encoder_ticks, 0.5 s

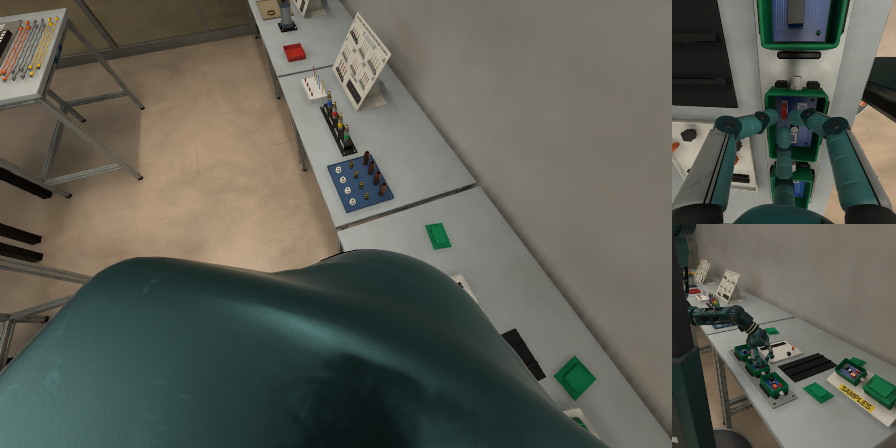R joints 89 -17 115 13 -52 163, 110 -291 61, 4 -11 -99, -25 96 -12, 14, tips 0 -17 153, 13 7 152, -12 7 151. Torso joints 836. Base. Camera 86 26 859, 39 19 -90, 43 -90 0
3060,1852,3351,2196,1456,3898,14,0,-17,153,13,7,152,-12,7,151,836,0,0,2048

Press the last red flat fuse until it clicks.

3057,1878,3343,2181,1410,3911,4,0,-9,152,9,5,152,-10,5,152,836,0,0,2048
